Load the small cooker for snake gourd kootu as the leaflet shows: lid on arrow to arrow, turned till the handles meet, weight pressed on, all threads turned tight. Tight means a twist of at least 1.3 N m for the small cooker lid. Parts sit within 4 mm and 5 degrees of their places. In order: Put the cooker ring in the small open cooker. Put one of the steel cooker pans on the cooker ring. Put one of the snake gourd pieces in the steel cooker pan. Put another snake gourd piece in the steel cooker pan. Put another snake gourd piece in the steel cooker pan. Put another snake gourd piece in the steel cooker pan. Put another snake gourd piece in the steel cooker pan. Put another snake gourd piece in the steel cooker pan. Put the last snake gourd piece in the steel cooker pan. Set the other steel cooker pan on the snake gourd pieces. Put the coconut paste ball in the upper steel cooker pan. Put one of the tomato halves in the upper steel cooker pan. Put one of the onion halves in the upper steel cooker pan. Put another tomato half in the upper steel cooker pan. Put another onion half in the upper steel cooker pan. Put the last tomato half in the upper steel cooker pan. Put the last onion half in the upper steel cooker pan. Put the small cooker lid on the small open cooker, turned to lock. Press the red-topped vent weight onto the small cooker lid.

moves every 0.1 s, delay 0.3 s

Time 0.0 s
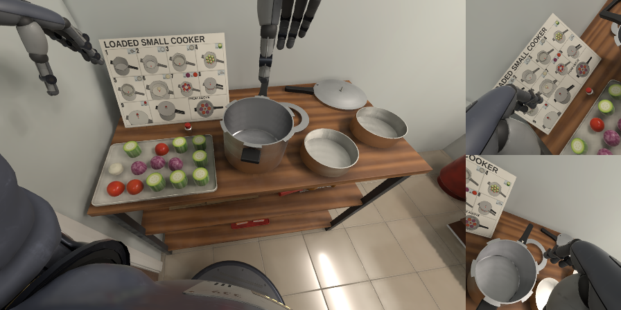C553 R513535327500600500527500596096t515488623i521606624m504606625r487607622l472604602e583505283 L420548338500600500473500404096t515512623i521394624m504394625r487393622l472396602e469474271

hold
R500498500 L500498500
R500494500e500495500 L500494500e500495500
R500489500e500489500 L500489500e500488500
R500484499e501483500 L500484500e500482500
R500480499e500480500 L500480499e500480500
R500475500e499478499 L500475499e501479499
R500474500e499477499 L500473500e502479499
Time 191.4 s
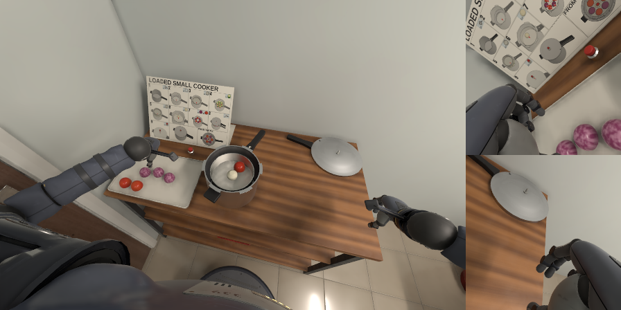C553 R610648300500600499552501586042t514518624i524575626m507576625r490540566l479539559e634565214 L415652362466594501498500400038t515490624i515417626m507457574r490460566l479460559e379594276

L500507500
hold
hold
hold
L500504500
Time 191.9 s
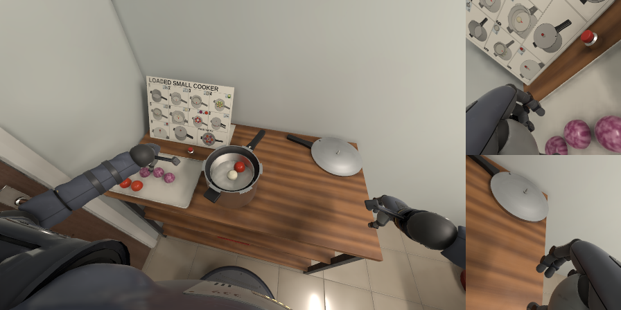C553 R610648300500600499552501586042t514518624i524575626m507576625r490540566l479539559e634565214 L414661362465594499502500400038t515490624i515417626m507457574r490460566l479460559e382599275

L500510499
L501520499
L501527499
L501526499
L500522499
L500516500
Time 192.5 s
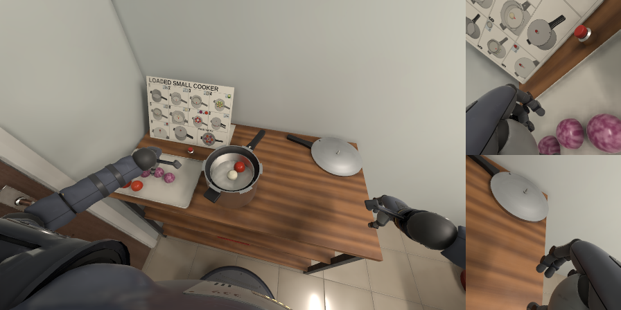C553 R610648300500600499552501586042t514518624i524575626m507576625r490540566l479539559e634565214 L414669362465594499502500400038t515490624i515417626m507457574r490460566l479460559e385602274

L500510500
L500504500
hold
hold
Lt500496500i500504500
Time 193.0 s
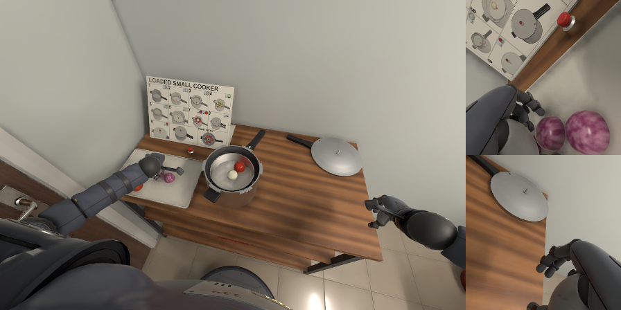C553 R610648300500600499552501586042t514518624i524575626m507576625r490540566l479539559e634565214 L414676362465594499502500400038t515490624i515417626m507457574r490460566l479460559e387606273

Lt500495500
Li500504500
Lt500496500i500505500
Lt500496500i500505500
Li500506500
Lt500496500i500506500
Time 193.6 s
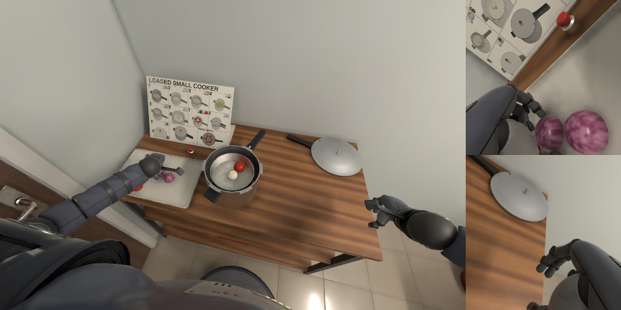C553 R610648300500600499552501586042t514518624i524575626m507576625r490540566l479539559e634565214 L414676361465594499502500400031t515485624i515421626m507457574r490460566l479460559e388606273

Lt500496500i500506500
Lt500499500i500503500
Lt500494499i500506499m500500499r500500499l500500499
Lt501490498i501510497m500500497r500500497l500500497
Lt501488498i501512497
Lt501487498i502513497m500500497r500500497
Li501512498m500500497r500500497l501499498
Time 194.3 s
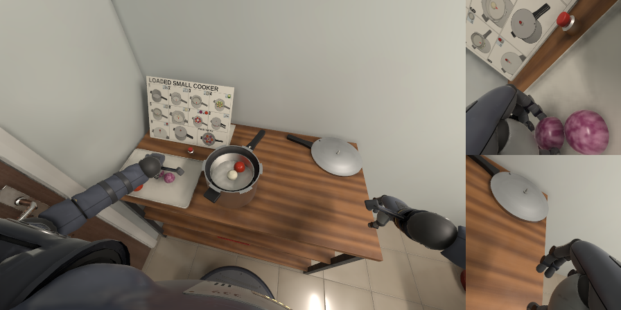C553 R610648300500600499552501586042t514518624i524575626m507576625r490540566l479539559e634565214 L414676362465594499502500400024t515482625i515428626m507457574r490460566l479460559e388606273

Lm500500497l501499498
Lm500500497r500500497l501499498
hold
Lm500500497r500499497l500500498
hold
L500499500t500488498m500500497r500499497l500500498
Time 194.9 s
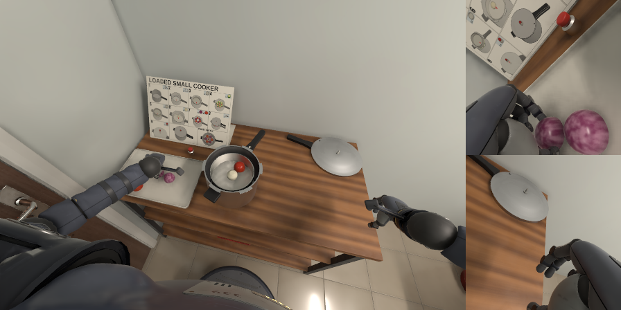C553 R610648300500600499552501586042t514518624i524575626m507576625r490540566l479539559e634565214 L414676361465594499502500400023t515481624i515429625m507456567r490460560l479459554e388606273

L500493500
L500485500e492491502
L500472500m500499498r500499499l500499499
L502459500
L509451499500503500500
L517450498500506500500m500499500r500498499
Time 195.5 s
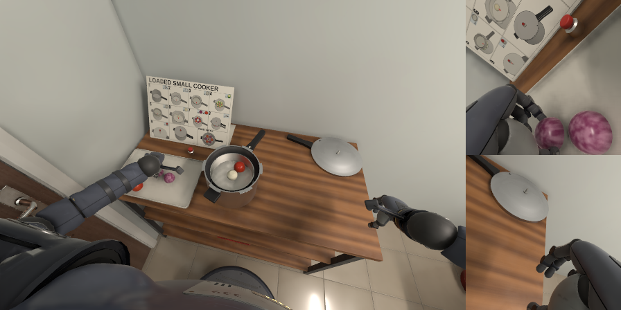C553 R610648299500600499552501586042t514518624i524575626m507576625r490540566l479539559e634565214 L414673361465594499502500400023t515481624i515429625m507456564r490459557l478459552e386604274

L529456498500510500500
L539464498500513500500
L547474497499515500500
L551482496499517500500
L553486496500518500500
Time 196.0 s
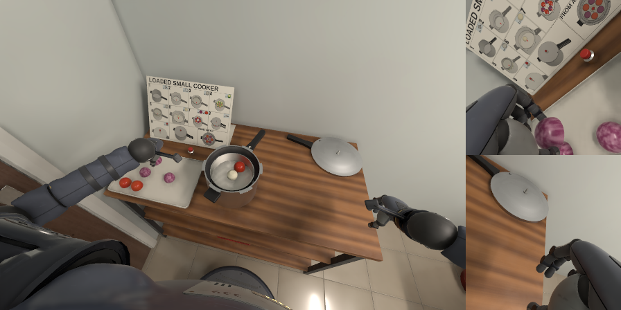C553 R610648300500600499552501586042t514518624i524575626m507576625r490540566l479539559e634565214 L421649361466594503493501400023t515481624i515429625m507455563r490457556l478458551e381596277

L554488496500518500500e519510518
L554489497500518499500
L554489497500518499500
L554489496500519500500
L554489496500519500500
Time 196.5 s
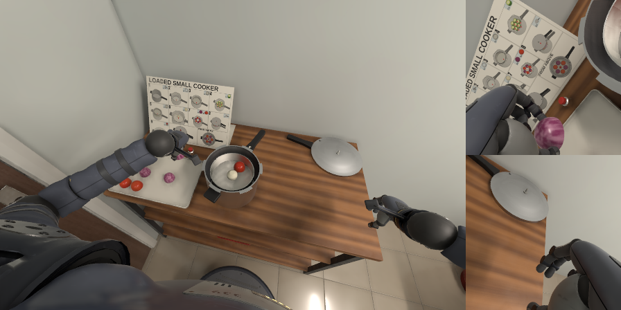C553 R610648300500600499552501586042t514518624i524575626m507576625r490540566l479539559e634565214 L449639359467594513463500407023t515481624i515429625m507455563r490457556l478458551e389601285

L552489496500518499500
L549491496500516499500
L541497497500514500500
L530503498500511500500
L516507499
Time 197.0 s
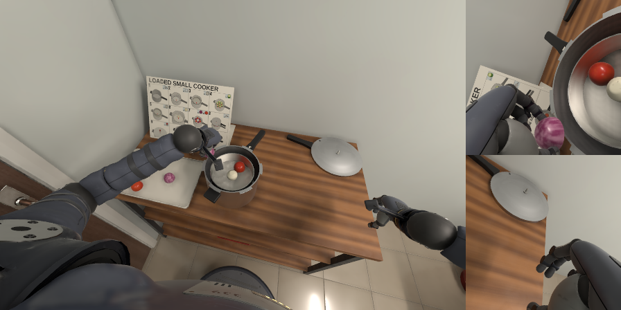C553 R610648299500600499552501586042t514518624i524575626m507576625r490540566l479539559e634565214 L478633357474594523433500425023t515481624i515429625m507455563r490457556l478458551e403606296

L505509500
L500507500
hold
hold
hold
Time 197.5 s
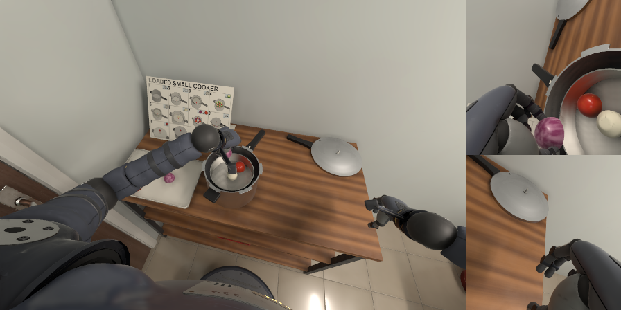C553 R610648299500600499552501586042t514518624i524575626m507576625r490540566l479539559e633565214 L492635357478594527423500437023t515481624i515429625m507455563r490457556l478458551e411608300

L500504500499501500500
L500511500
L501522500
L501530500
L501533500500500499500
L500531500
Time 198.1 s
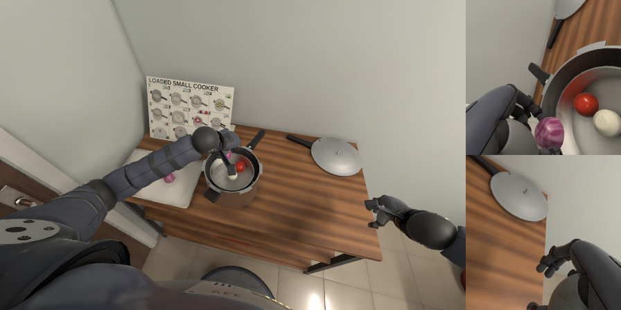C553 R610648300500600499552501586042t514518624i524575626m507576625r490540566l479539559e633565214 L492638357478594526422500437023t515481624i515429625m507455563r490457556l478458551e411609299

L500526500
L500519500
L500512500
L500509499t500491498i502509498
L500505499t500497500i501503500
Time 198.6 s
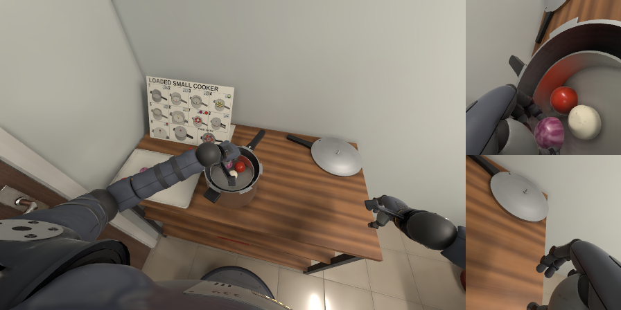C553 R610648300500600499552501586042t514518624i524575626m507576625r490540566l479539559e634565214 L492655357479594526422500437023t515481624i515429625m507455563r490457556l478458551e412613293

Lt500501500i500499500
Lt500502500i499498500
Lt500503500i499497500
Lt500504500i500496500
Li500495500m500501505r500502504l500502504
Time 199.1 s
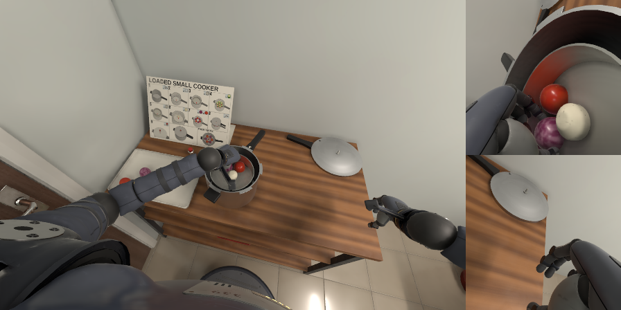C553 R610648300500600499552501586042t514518624i524575626m507576625r490540566l479539559e634565214 L492658357479594526422500437025t514482625i515428626m507455563r490457556l478458551e412614292

Lt501500500m500502507l500501503
Lm500502507r500502507l501502506
Lm499500506r500500504l501500503
Li501500500m499500504r500500502l500500503
Lm500500503r500500502l500500502
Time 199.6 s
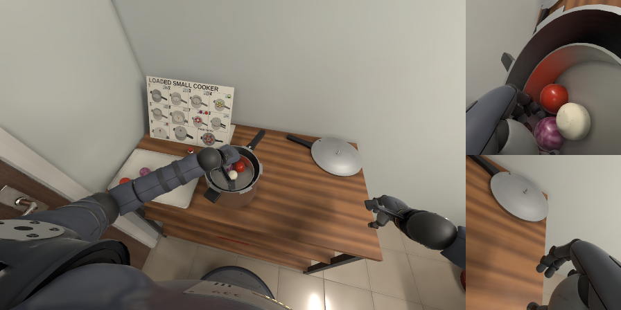C553 R610648300500600499552501586042t514518624i524575626m507576625r490540566l479539559e634565214 L492658357479594526422500437032t515486625i514422626m507456567r490458559l478460554e412614292

hold
Lm500500501r500500502
Lr500500502l501500501
L500499500
L500494500r500501501
L500486500l500501501
L500473501
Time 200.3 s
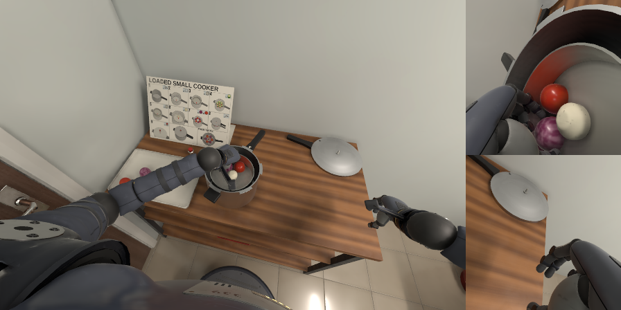C553 R610648300500600499552501586042t514518624i524575626m507576625r490540566l479539559e634565214 L492658357479594526422500437030t515484624i515422626m506457574r490459565l478460559e412614292

L498461500t500504500i500496500e496488514
L492454500500497500500t500505500i500495500
L483457499499493500500
L469474498498488499500
L458492497498484499500
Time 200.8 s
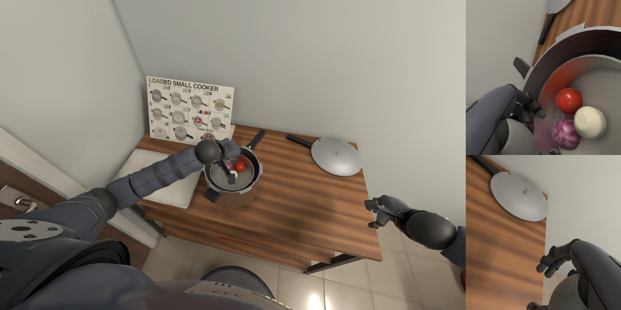C553 R610648300500600499552501586042t514518624i524575626m507576625r490540566l479539559e634565214 L492647357479594527422500437031t515485624i515421626m506457574r490460566l479461560e411611296

L452505497498482499500t500501500
L452509497499482499500
L452510497499482498500
L452510497499482498500
L453511497499482499500
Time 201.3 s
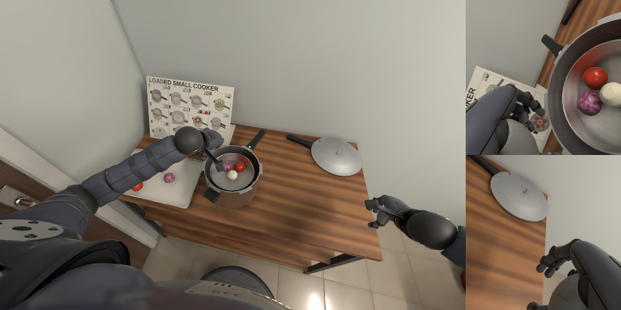C553 R610648300500600499552501586042t514518624i524575626m507576625r490540566l479539559e634565214 L474636356475595519439500421037t515489624i515417626m506457574r490460566l479461560e401606293

L453511497499482499500
L452510497499482499500e477484482
L452510497499482498500
L452510497500482498500
L452511497500482498500
